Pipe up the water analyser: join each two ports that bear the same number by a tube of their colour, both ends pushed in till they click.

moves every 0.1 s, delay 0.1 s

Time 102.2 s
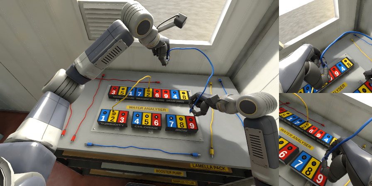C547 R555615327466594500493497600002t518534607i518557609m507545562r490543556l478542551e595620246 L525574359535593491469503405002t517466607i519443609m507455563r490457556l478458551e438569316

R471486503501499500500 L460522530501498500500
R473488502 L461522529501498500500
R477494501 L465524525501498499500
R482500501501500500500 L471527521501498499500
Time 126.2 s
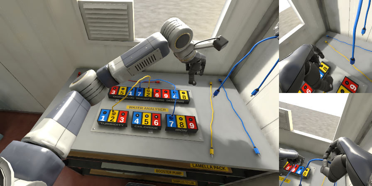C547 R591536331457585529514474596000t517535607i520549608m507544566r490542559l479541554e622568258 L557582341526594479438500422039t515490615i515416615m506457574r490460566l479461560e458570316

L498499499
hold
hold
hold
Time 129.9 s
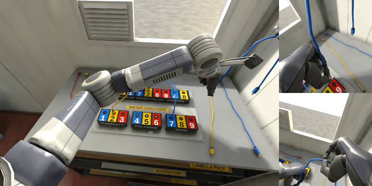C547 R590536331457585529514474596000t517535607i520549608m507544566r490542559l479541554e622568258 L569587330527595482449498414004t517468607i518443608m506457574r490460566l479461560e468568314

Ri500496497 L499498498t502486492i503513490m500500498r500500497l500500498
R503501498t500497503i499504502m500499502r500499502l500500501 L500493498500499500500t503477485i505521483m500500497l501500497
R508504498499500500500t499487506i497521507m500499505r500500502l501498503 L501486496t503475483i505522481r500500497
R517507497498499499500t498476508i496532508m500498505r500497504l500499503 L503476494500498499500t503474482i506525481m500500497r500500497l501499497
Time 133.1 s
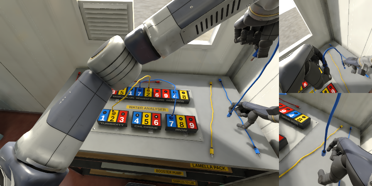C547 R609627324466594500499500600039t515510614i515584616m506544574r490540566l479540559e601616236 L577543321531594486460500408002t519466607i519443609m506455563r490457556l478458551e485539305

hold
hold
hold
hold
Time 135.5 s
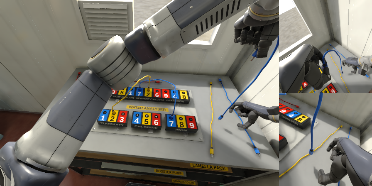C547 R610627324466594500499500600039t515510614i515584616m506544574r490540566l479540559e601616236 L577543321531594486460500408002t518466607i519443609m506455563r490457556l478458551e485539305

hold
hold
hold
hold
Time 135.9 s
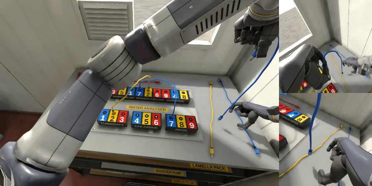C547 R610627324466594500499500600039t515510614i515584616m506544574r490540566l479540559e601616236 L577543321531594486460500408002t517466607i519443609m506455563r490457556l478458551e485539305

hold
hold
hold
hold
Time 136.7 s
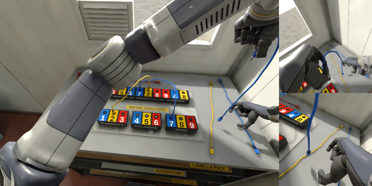C547 R610627324466594500499500600039t515510614i515584616m506544574r490540566l479540559e601616236 L577543321531594486460500408002t517466607i519443609m506455563r490457556l478458551e485539305

hold
hold
hold
hold
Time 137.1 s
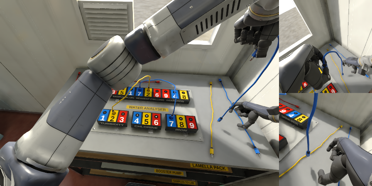C547 R610627324466594500499500600039t515510614i515584616m506544574r490540566l479540559e601616236 L577543321531594486460500408002t517466607i519443609m506455563r490457556l478458551e485539305

hold
hold
R496501500500501500500t500503496i501496494
R492503500501503501500t502512492i502488492
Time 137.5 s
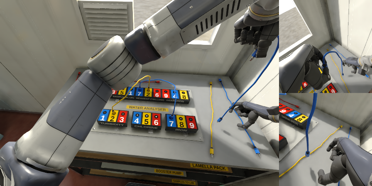C547 R610627324466594500499500600039t515510614i515584616m506544574r490540566l479540559e601616236 L577543321531594486460500408002t517466607i519443609m506455563r490457556l478458551e485539305

R487506500502504501500t500503500i500497500m500500499r500501499
R483509500503505501500t500501497i500499497m501500500
R481508501503504501500t500499497i500500497
R482507500502503500500i500499496
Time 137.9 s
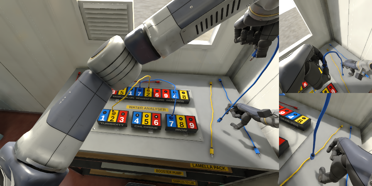C547 R604631325464593505505497600030t516516610i516577610m506544574r490541566l479540559e596620234 L577543321531594486460500408002t517466607i519443609m506455563r490457556l478458551e485539305

R487505500501502500500t500503498i500498499r500500501e491505496
R492502500t501505499i501496500m499500500
Rt500502499i500498499r499500500
Rt501504499i501495499m500500498r500500498l500500499
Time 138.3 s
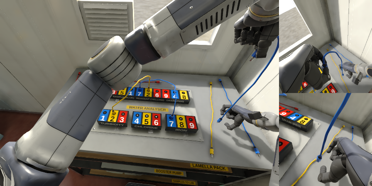C547 R599633325464593507508495600024t516520607i517574608m506543574r490541566l479540559e591623233 L577543321531594486460500408002t517466607i519443609m506455563r490457556l478458551e485539305

Rt500499500i500499500m501500500r500499500l500499500
Rt500501500i500497500m500500499r500500499
R498499499500501500500t500501501i500497501m500500501r500500501
R497500499500502500500t500503500i500495500
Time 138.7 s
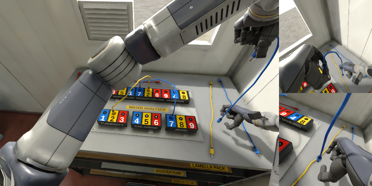C547 R599633325464593507508495600022t516521606i517571607m506543573r490540565l478539559e591623233 L577543321531594486460500408002t517466607i519443609m506455563r490457556l478458551e485539305

R495500499500504500500t501505500i501495500
R492501498500506500500i501495500
R490502498500508501500t501504500i501495500 Lt504475483i506526476
R491501498500507501500t500503500i500495500
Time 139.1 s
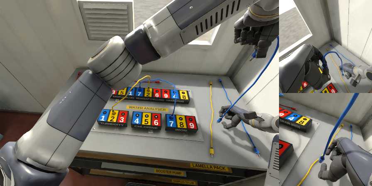C547 R597633325464593510515495599014t517525606i518565608m506543574r490540566l478539559e588625232 L577543321531594486460500408002t517466607i519443609m506455563r490457556l478458551e485539305

R493500499500505500500t500503500i500495500
Rt500503500i500495500
Rt500504500i500495500
Rt500504500i500495500
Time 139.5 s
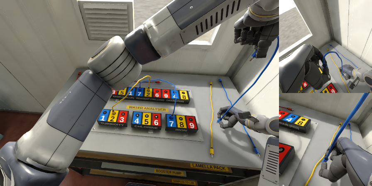C547 R595634325464593512521496598007t517529606i518559608m506543574r490540566l478539559e584627231 L577543321531594486460500408002t517466607i519443609m506455563r490457556l478458551e485539305

Rt500504500i500495500
Rt501503498i501496498
Rt502513493i503487491m500500498r500500498l501501498
Rt503522486i505480484m500500497r500500497
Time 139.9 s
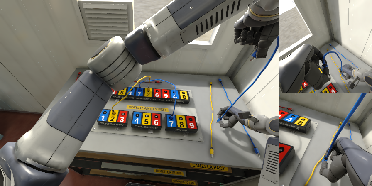C547 R595634325464593512521496598003t518532606i519556608m506543574r490540566l478539559e584627231 L577543321531594486460500408002t517466607i519443609m506455563r490457556l478458551e485539305

Rt503525484i506477481m500500497l501501497
Rt503526483i506475480m500500497r500500497
R499500499t502526482m500500497r500500497l500500498
Rm500500497r500500497l500500498
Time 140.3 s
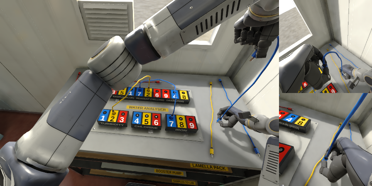C547 R595634325464593512521496598002t519533607i518556609m507544571r490540563l479540556e584627231 L577543321531594486460500408002t517466607i519443609m506455563r490457556l478458551e485539305

Ri506474479m500500497r500500497l500500498
hold
Ri506474478m500500497r500501497l500501498
R498496499 L496501500
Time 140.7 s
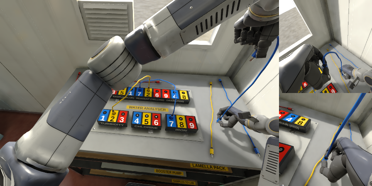C547 R595634325464593512521496598001t518534607i519557609m507544567r490540559l479540554e584627231 L577543321531594486460500408002t517466607i519443609m506455563r490457556l478458551e485539305

R496490500m500500497l500501498 L491504500
R493480502m500501498r499501498 L481509502500499499500
R489469504 L472514503
R486459506e529483514 L463519505500498499500e466520519
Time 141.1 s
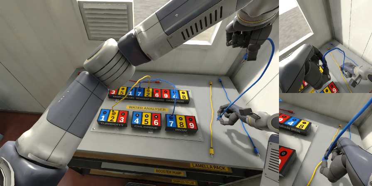C547 R593628326464593512521496598002t518534607i519557609m507544564r490541557l478541552e586626233 L571546322532594487461500408002t517466607i519443609m506455563r490457556l478458551e481542308

R484451508m500501499r500502499l500501499 L456523505500498498500t505475484e460522519
R484447508 L453525505500498498500e455527517
R483446508 L453525505500498498500e457529512
R482450511500499500500e525467532 L453525506500498498500e456529508
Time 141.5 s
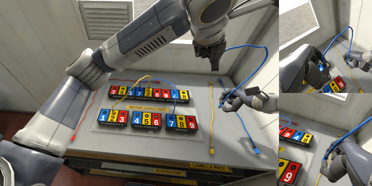C547 R587606329465593512521496598002t518534607i519557609m507545563r490543556l478542551e600616241 L553556325536593488464502407002t518466607i519443609m506455563r490457556l478458551e463552316

R479458515500498500500e518467533 L453525506499498499500e455530504
R476468522500496500500 L452525506499498499500e455529499
R473479530500494500500 L452526506500498498500e454532494
R470487537501493499500 L453525506500498498500e454533489
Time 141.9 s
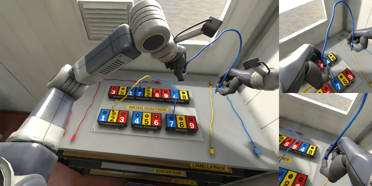C547 R577590338465593510517496599002t518534607i519557609m507545562r490543555l478542550e609603255 L533568328539592489468502405002t519466607i519443609m506455563r490457556l478458551e443566317

R467495541501492499500 L453525506500498499500e456533485
R467499544501491499500 L453526506500498499500e458532480
R467500545500491499500 L454526506499498498500e458534474
R468502542501492499500 L457526505499498498500
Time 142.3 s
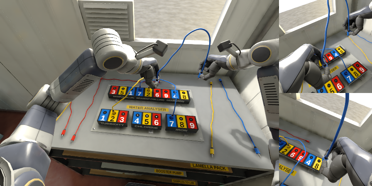C547 R565588354465593506506496600002t518534607i519557609m507545562r490543555l478542550e606594272 L515578331541591491471503404002t519466607i519443609m506455563r490457556l478458551e423580311

R472507536501493499500 L464529504500498499500
R479516528501494499500 L474533502
R486525519501496499500 L484536501
R493534510501498500500 L492539500500500500500e492530471
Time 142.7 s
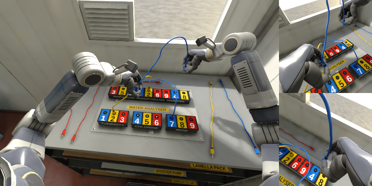C547 R553591370466594501494496600002t518534607i519557609m507545562r490543555l478542550e599589284 L500591333544589491473504404002t519466607i519443609m506455563r490457556l478458551e411596296

R498540504 L497541499e496528471
R500543500 L500541499t502473480i506526479e500526472
R501542498 L500539499e502524473
R501539498 L500536499e503521475
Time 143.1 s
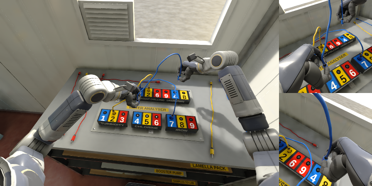C547 R551611373465594501492496600002t518534607i519557609m507545562r490543555l478542550e595597281 L497611333544589491473504404002t519466607i519443609m506455563r490457556l478458551e409609283

R500533499 L500531499e503517479
R500525499 L500524499
R500518499 L499516499
R500511499 L499510499
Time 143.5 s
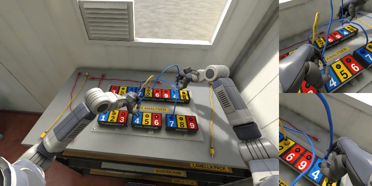C547 R551624373465594501492496600002t518534607i519557609m507545562r490543555l478542550e593605277 L498624333544589491473504404002t519466607i518443609m506455563r490457556l478458551e410616274

R499506499 L499506499
R499503499 L500504499
hold
hold
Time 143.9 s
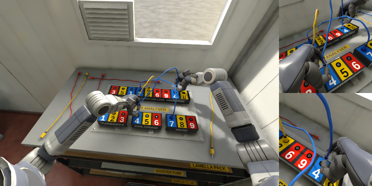C547 R551627373465594501492496600002t518534607i519557609m507545562r490543555l478542550e593606276 L497626333544589491473504404002t519466607i518443609m506455563r490457556l478458551e411618271

R500499499
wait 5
R500500499t502526481i506473476 L500500500t503472478i507528477
R500501499 L500502500501500501500
R500503499 L500504499
R499505500500500499500 L500505499501500501500
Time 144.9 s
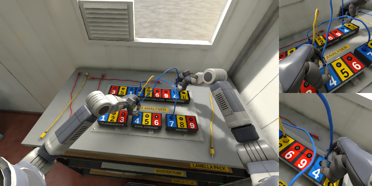C547 R551627373465594501492496600002t517534607i519557609m507545562r490543555l478542550e592606275 L497627333543590492473504404002t519466607i518443609m506455563r490457556l478458551e411618271

R499505500 L499506499
R500505499 L499507499
R500506499 L500507499
R500506499 L500507499
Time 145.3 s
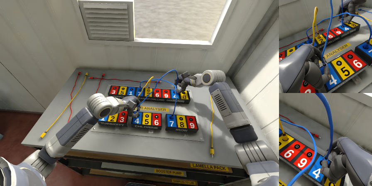C547 R551629374466594501492496600002t517534607i519557609m507545562r490543555l478542550e592607275 L497629333542590493473505404002t519466607i518443609m506455563r490457556l478458551e411619269

R500507499e501499499 L500507499
R500508499 L501507499
R500510499 L501507499
R500511499 L501507500
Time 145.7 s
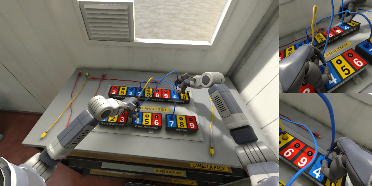C547 R551632374466594502492495600002t517534607i519557609m507545562r490543555l478542550e592608275 L497632334543590493473505404002t519465607i518442609m506455563r490457556l478458551e412621268

R500509499
R500510499
hold
hold
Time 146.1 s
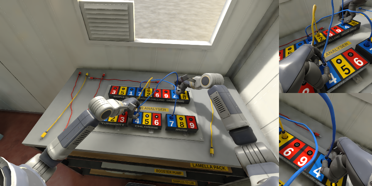C547 R551633374466594502492495600002t517534606i519558609m507545562r490543555l478542550e592608275 L497633334543590493474505404002t519465607i518442609m506455563r490457556l478458551e412621268

L501504499
hold
Rt504525483i506472476
hold
hold
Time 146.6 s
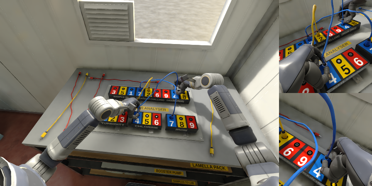C547 R551633375466594502492495600002t517534606i519558609m507545562r490543555l478542550e592608275 L497633334543590493474505404002t519465607i518442609m506455563r490457556l478458551e412621268

hold
hold
R500504499t503520488i505477483 L501501500t503472480i507528478
R500500499t501507497i501491496 L501498500t501479486i505522484m500501502r500501502l500501501
R500499499499500500500t500499500i500501500 L501498499t499492496i501507494m500502507r500501504l500501502
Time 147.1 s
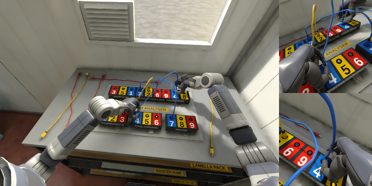C547 R551633374466594502492495600002t517534607i519557609m507545562r490543555l478542550e592608275 L497633334542590493473505404002t519465607i518442609m506455563r490457556l478458551e412621268

Rt500498500i500502500 L501497499t498503499i499495498m500500508r500502508l501502507
R500496498t500496501i500504500 L501495499500500501500t498505500i499493499m500500509r500501505l501502507
R500493498499500500500t500496500i500504500 L501492499500500503500t499506500i499492499m500500505l501501506
R500490499498500500500t500496499i499506499m500499505r500498504l500498504 L500490498499500505500i500496500m500501503r500500502l500500504e497489520
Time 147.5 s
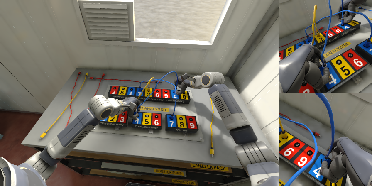C547 R551632373466594501492496600007t517531607i519560609m507545562r490543555l478542550e592608275 L497631333541591492474504404007t517469607i518437608m506456572r490459563l479461558e412620268

R500488499498500500500t500499499i499504499m500498507l500499503 L499488499499500506500t500501500i500499500m500500501l500500503e497486523
R500489499498500500500i499502499m500499508r500498507l501498506 L499489499499500505500i500501500r500500502e499488520
R500492499m500500506r500500504l501499502 L500492499499500504500i500501500l500500499
Rm500500505r500500502l500500502 L500496498r500501501
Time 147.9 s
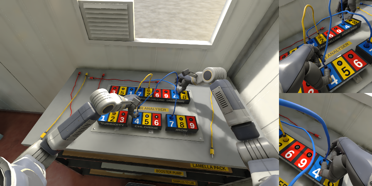C547 R551627373466594498492499600010t517529606i518565608m507544570r490541561l478540555e593605277 L497627333534594491474500404010t517471607i518435608m506457574r490459565l478461561e411615277

Rr500500502l500500502 Lr500501501
hold
Rr500500502
Rr500500502l500500502
hold
Rl501500501 L500500500
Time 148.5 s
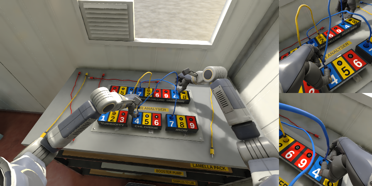C547 R552627373466594498492499600010t517529606i518565608m507543574r490541565l478540559e593604277 L497626333533594491473500404010t517471607i518435608m506457574r490460566l478461560e411614279

Rr500499501
L500500499
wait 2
Rt500504500i500496500 Lt500496499i500504500
Rt500505500i500495500 Lt500495499i500505500
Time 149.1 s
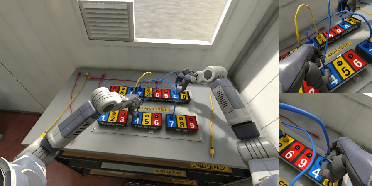C547 R552627373466594498492500600010t517529606i518565608m507543574r490540566l479540559e593604277 L497626333533594491473500404010t517471607i518436608m506457574r490460566l478461560e411614279

Ri501495500
Ri501495500 Li501505500
Ri500495500 Li501505500
Rt500501500i500495500 Lt500499500i501505500
